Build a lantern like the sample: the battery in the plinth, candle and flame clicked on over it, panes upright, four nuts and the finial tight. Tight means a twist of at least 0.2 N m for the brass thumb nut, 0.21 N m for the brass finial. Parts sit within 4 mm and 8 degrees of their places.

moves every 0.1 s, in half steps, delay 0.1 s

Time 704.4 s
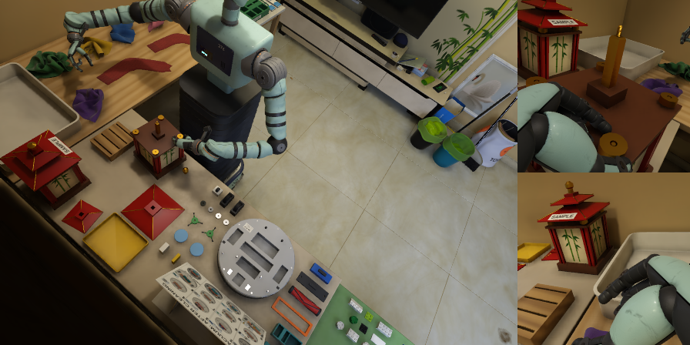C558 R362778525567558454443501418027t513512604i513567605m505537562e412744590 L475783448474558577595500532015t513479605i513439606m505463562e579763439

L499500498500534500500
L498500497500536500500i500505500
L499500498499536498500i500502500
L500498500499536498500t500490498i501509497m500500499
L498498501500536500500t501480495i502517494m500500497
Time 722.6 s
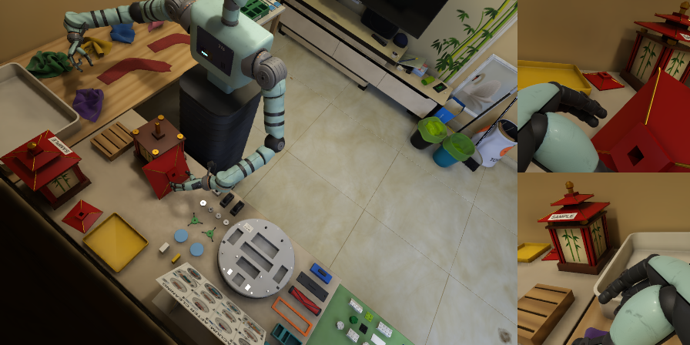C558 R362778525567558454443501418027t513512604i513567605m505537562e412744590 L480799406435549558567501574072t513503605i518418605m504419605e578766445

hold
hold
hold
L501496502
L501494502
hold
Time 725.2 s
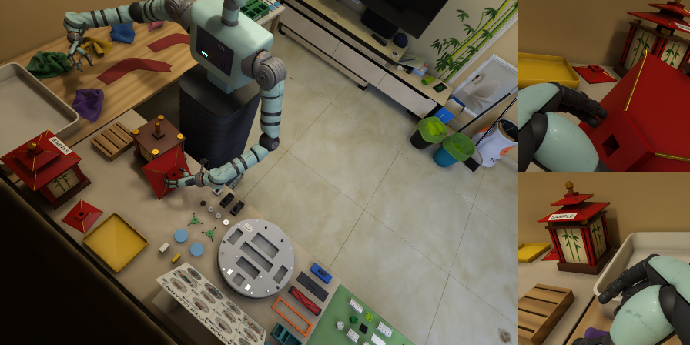C558 R362778525567558454443501418027t513512604i513567605m505537562e412744590 L473805412435549558567500574071t513503605i518419605m504419605e573769448

Lt502487500m500512500
Li500507500m500506500
Lt501491499i500505499m500508499
Lt501490499m500510499
Li501505499m500509499
Lt501489499i501508499
Li501510499
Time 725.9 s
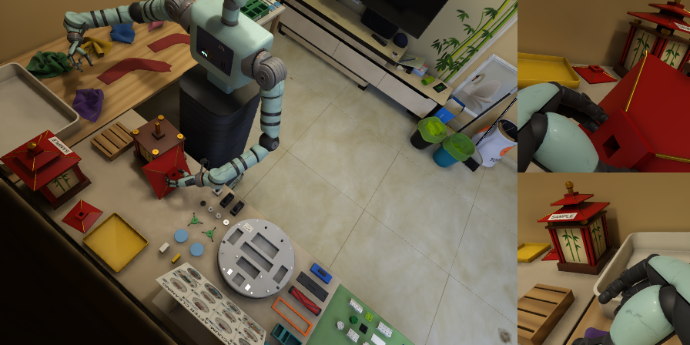C558 R362778525567558454443501418027t513512604i513567605m505537562e412744590 L473805412435549558567500574047t515492605i518432605m503432606e573769448

Li500511498m500507499
hold
hold
L508494495
L514490489
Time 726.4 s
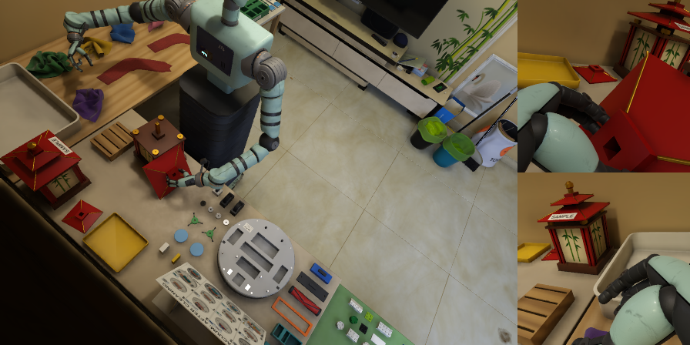C558 R362778525567558454443501418027t513512604i513567605m505537562e412744590 L473804412435549558567500574047t515494604i519434605m503434606e573769448

L517488486497500499500
L519484485496500498500
L523476480492502491500
L525470479486502485500
L523468480481502481500
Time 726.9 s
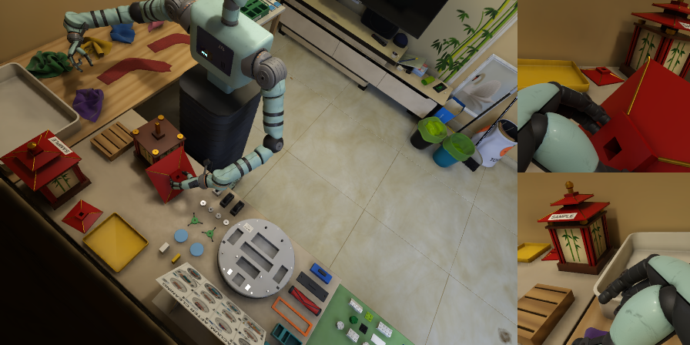C558 R362778525567558454443501418027t513512604i513567605m505537562e412744590 L479800407440558555568501573047t515494604i519434605m503434606e579765443

L520472483477504479500
L516476485476504477500
L511478488476504477500e508480479
L509480492475506476500e503484482
L509480492475504476500
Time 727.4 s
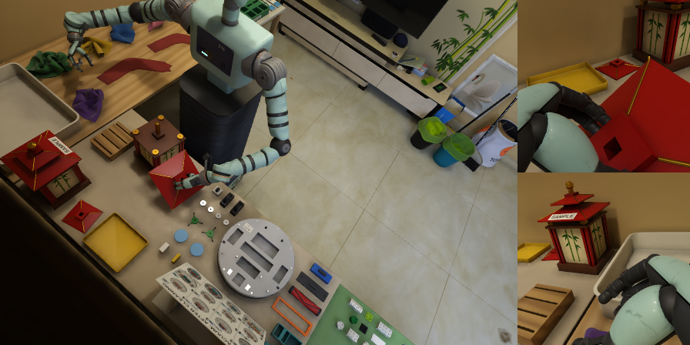C558 R362778525567558454443501418027t513512604i513567605m505537562e412744590 L483795402457581541571502571047t515494604i519434605m503434606e583759436

L509482492475504476500
L507482493475504476500
L506484494476504477500
L504482495476504477500
L503482498477504475500
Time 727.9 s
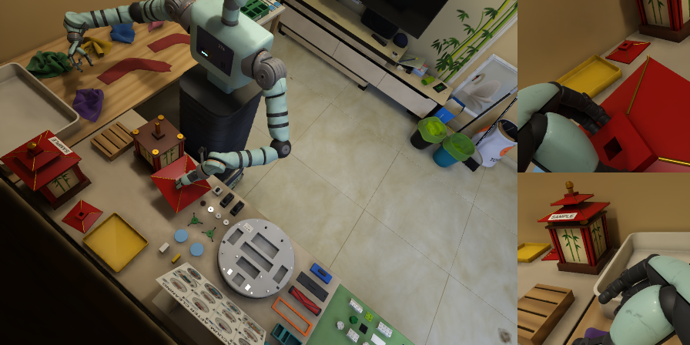C558 R362778525567558454443501418027t513512604i513567605m505537562e412744590 L485792399478595520573502568047t515494604i519434605m503434606e581755431

L502484499475504476500
L502486499475504476500i499500500
L502486499478504476500i498500501
L502490499486502485500i497501501
Li498505501m500507499
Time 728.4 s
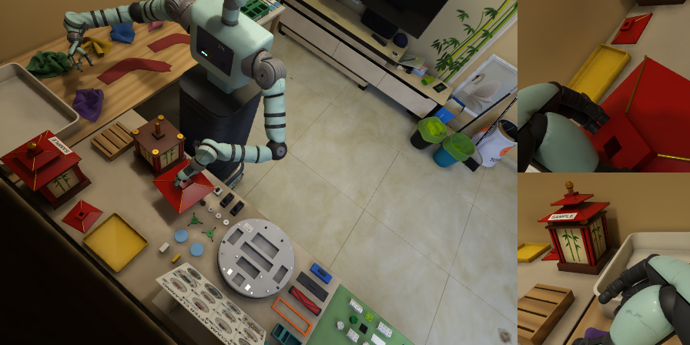C558 R362778525567558454443501418027t513512604i513567605m505537562e412744590 L485789398499600501575500566047t516492605i517431606m503433606e576754427

Lt499489499i499508500
Li501511499
L503492501500502500500
L503478501500506500500
L503460501500510500500
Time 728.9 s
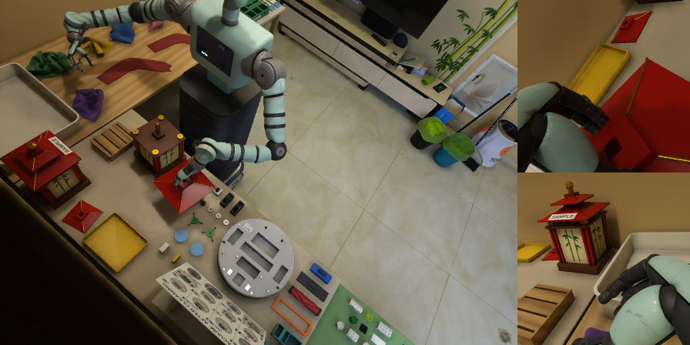C558 R362778525567558454443501418027t513512604i513567605m505537562e412744590 L485788398500600500577500564047t515494604i517434606m503434606e576753427

L503442501501516502500
L503430501501522502500
L500416500501528502500
L501408502501534502500
L500408504501536502500e500450467
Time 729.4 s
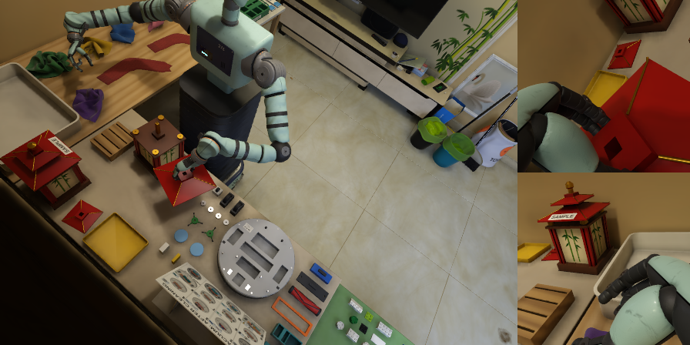C558 R362778525567558454443501418027t513512604i513567605m505537562e412744590 L485768398499600500589501545047t515494604i517434606m503434606e578742418

L498414508501538502500e492456469
L491418515504538502500
L488422522504536502500
L482430531501536502500
L478440540501538502500
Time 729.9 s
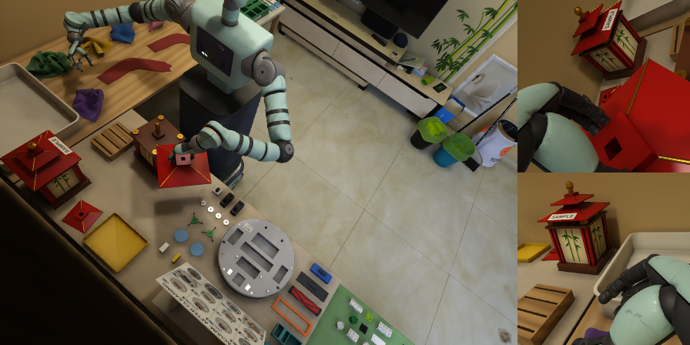C558 R362778525567558454443501418027t513512604i513567605m505537562e412744590 L482748403498600501599501511047t515494604i517434606m503434606e574730410

L472450549503538501500
L468460554503538501500
L466470558504538502500
L463480561504536502500e443504496
L462488563503536501500e438508499
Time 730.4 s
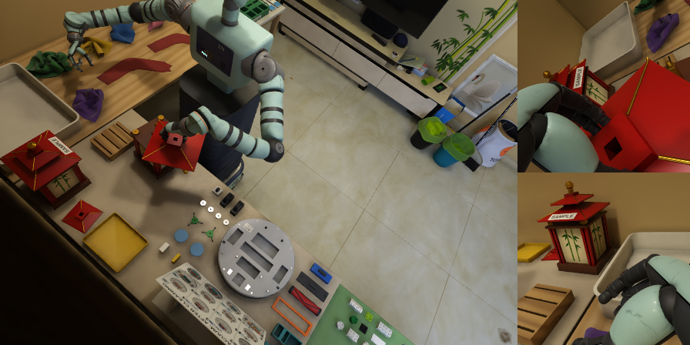C558 R362778525567558454443501418027t513512604i513567605m505537562e412744590 L473739417499600504598502478047t515494604i517434606m503434606e564726406

L461492565503538501500e437506502
L460496568501538502500
L459502569501536502500
L458508572503534501500
L460514571503534501500
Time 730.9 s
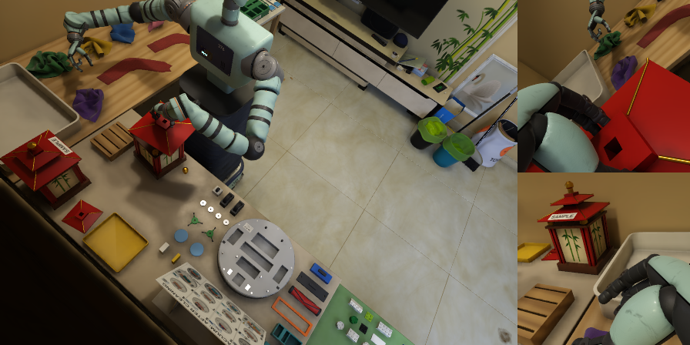C558 R362778525567558454443501418027t513512604i513567605m505537562e412744590 L460740438501600506582503443047t515494604i517434606m503434606e542728408

L465522560501528502500
L474528545501520502500e457528525
L486530530501516502500
L494528516501512502500
L500516507
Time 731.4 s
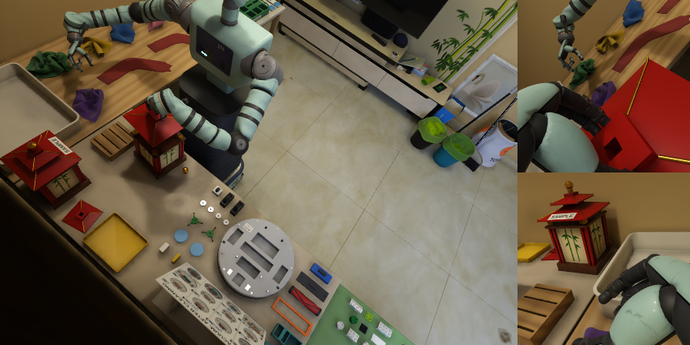C558 R362778525567558454443501418027t513512604i513567605m505537562e413744590 L453748449501600506569504428047t515494604i517434606m503434606e532734414

hold
L504496500500500500500
hold
L503498501
L500508500498496501500
L498518501498494501500
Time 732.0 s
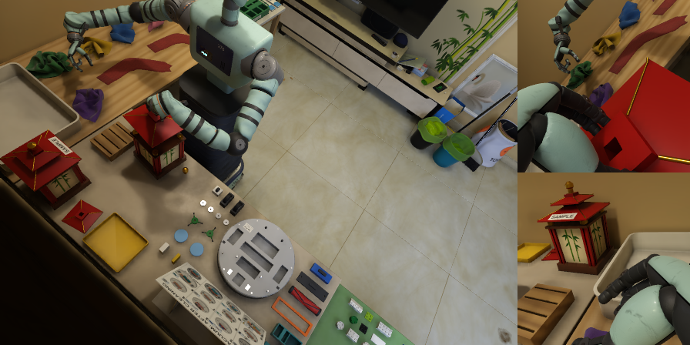C558 R362778525567558454443501418027t513512604i513567605m505537562e412744590 L453749449501600506569504428047t515494604i517434606m503434606e532735414

L501512502
hold
hold
hold
hold
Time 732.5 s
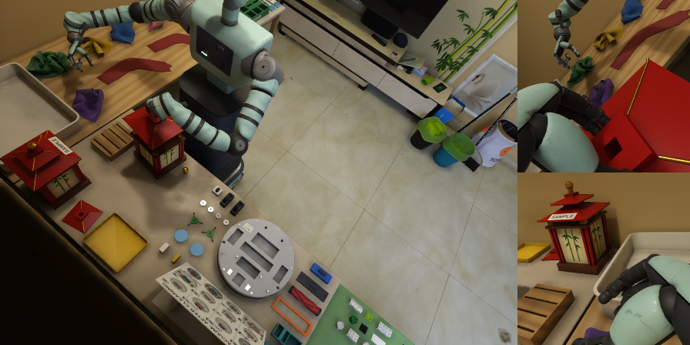C558 R362778525567558454443501418027t513512604i513567605m505537562e412744590 L452752449501600506570503429047t515494604i517434606m503434606e532737415

L503498501
L503502501
L503506501
L503508501
L503508501
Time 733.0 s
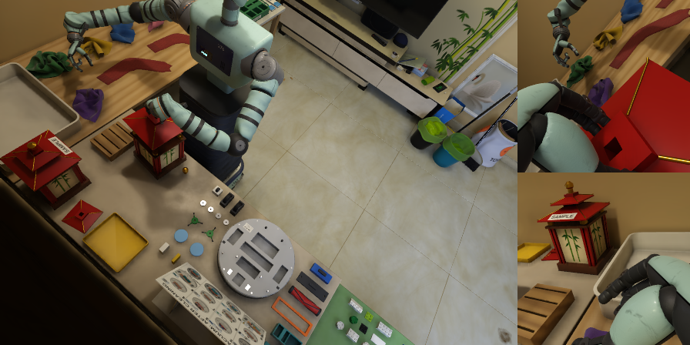C558 R362778525567558454443501418027t513512604i513567605m505537562e412744590 L452754449501600506570503429047t515494604i517434606m503434606e533738416

L503506501
L503506501
L503506501
L503504501
hold
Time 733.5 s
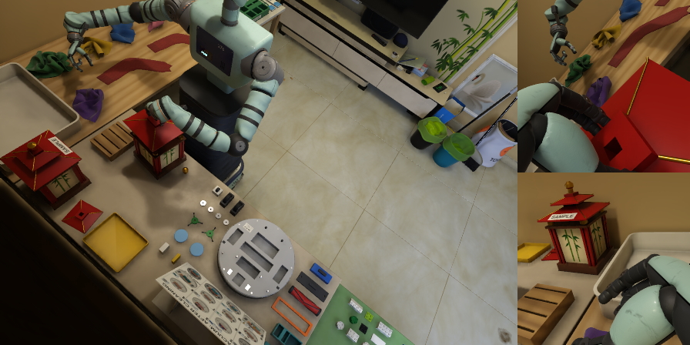C558 R362778525567558454443501418027t513512604i513567605m505537562e412744590 L452757449501600506570503429047t515494604i517434606m503434606e533739416

hold
L506514501
L506534501
L503538501e506530520
L503532501
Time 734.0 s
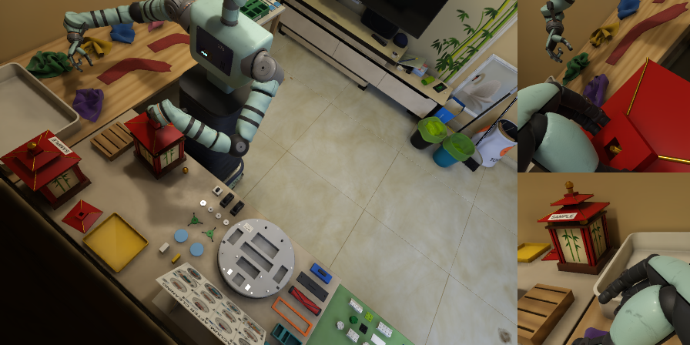C558 R362778525567558454443501418027t513512604i513567605m505537562e412744590 L452763449501600506570504429047t515494604i517434606m503434606e534744419

L503526501
L503522501
L503516501
L503510501
L503504501
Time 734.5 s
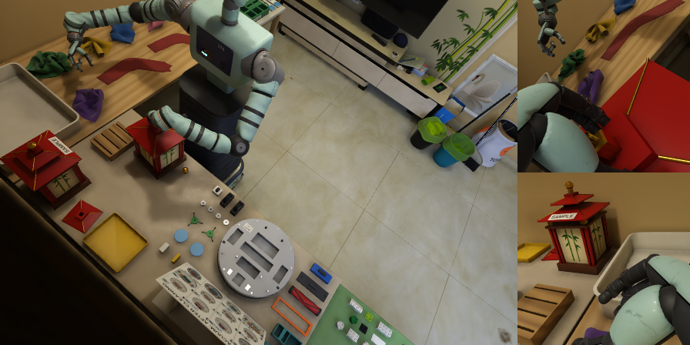C558 R362778525567558454443501418027t513512604i513567605m505537562e412744590 L452770449501600506570503429047t515494604i517434606m503434606e535747421

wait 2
L503498501t500494500i500500499m500503500
Lt501500500i500500501m500501500
Lt500501500i500499500m500499500
Lt500501500i500499500m500498500
Lt500502500i500498500m500498500
Lt500503500i500497500m500497500
Lt499507500i500489499m500489499
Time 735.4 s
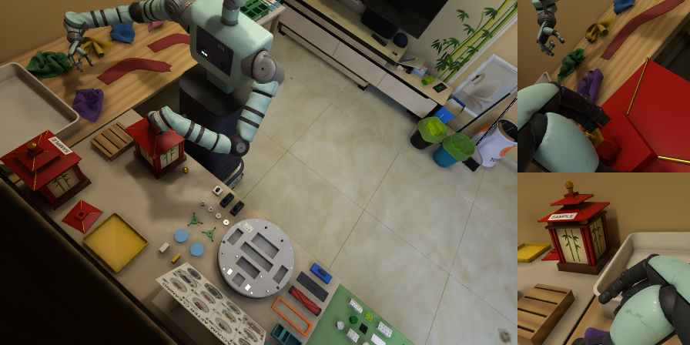C558 R362778525567558454443501418027t513512604i513567605m505537562e412744590 L452770449501600506570503429053t515497604i517431606m503431606e536748422

Lt498511500i500486499m500485499
Li500488499
Lt499503500
Lt499498500
Lm501499500
R504482500502500503500 L503482501
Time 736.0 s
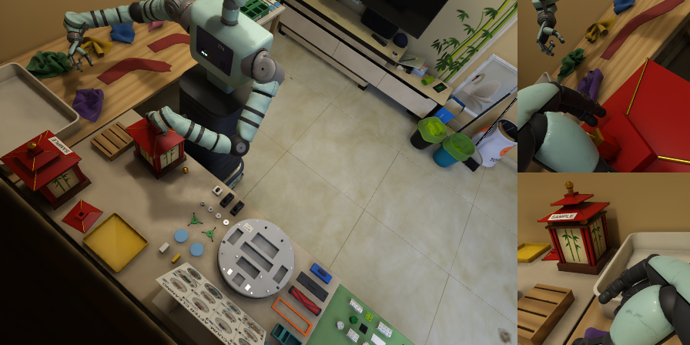C558 R362778525567558454443501418027t513512604i513567605m505537562e412744590 L452770449501600506570503429076t513506605i517416605m503417606e536748422

R508456497506498510500 L503456501
R510428494512496519500 L503432498
R512410492517494527500 L501414494500498500500
R515394490522494534500 L495402482498494501500e478442469
R519382488526492540500 L490396462498492501500e476432470
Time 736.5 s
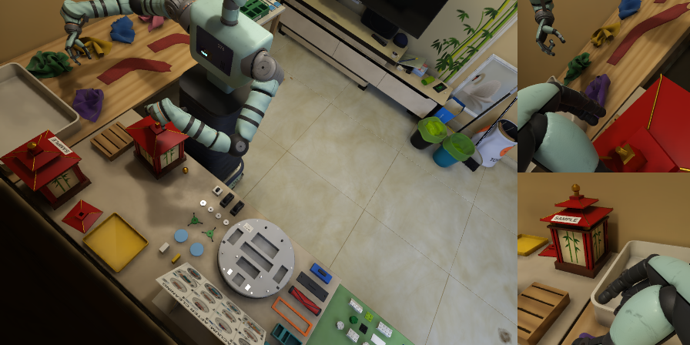C558 R363762524556574463445500416027t513512604i513567605m505537562e412731600 L451754448501600505571503430076t513505604i517416605m504416606e532736415

R520376487529490545500 L483394447498490501500e476424473
R520376487527490547500 L480398439497488499500e476420477
R519380488525490546500 L479402437496488500500
R520382490524490544500 L477402434497488502500
R518390491520492539500 L477402434497488502500
